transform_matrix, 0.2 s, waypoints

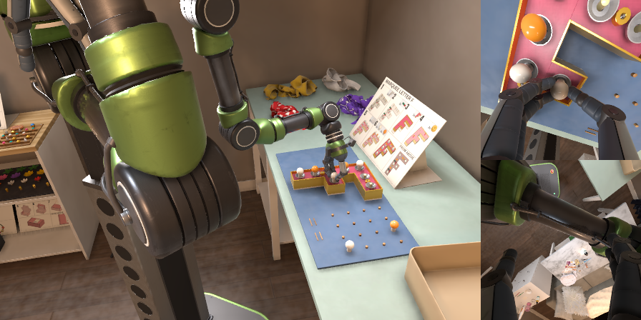R 234 -342 1600, 0 0 -100, 100 0 0, 126, tips 0 -75 146, 12 74 147, -12 74 147. L 354 496 879, -2 2 -100, 79 -62 -2, 14, tips 0 16 144, 12 -16 146, -12 -15 147. Base. Camera 624 -626 1736, -42 71 -56, 89 45 -9
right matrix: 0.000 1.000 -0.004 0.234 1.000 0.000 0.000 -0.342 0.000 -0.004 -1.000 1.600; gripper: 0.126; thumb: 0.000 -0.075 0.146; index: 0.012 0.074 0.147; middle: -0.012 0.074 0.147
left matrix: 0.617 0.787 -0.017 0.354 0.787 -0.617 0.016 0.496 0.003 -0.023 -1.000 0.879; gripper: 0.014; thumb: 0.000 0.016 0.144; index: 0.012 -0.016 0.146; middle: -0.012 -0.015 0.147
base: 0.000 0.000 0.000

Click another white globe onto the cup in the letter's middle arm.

right matrix: 0.000 1.000 -0.003 0.234 1.000 0.000 0.000 -0.342 0.000 -0.003 -1.000 1.600
left matrix: 0.626 0.780 -0.021 0.354 0.780 -0.626 0.016 0.496 0.000 -0.026 -1.000 0.877; gripper: 0.011; thumb: 0.000 0.017 0.144; index: 0.012 -0.017 0.146; middle: -0.012 -0.016 0.147
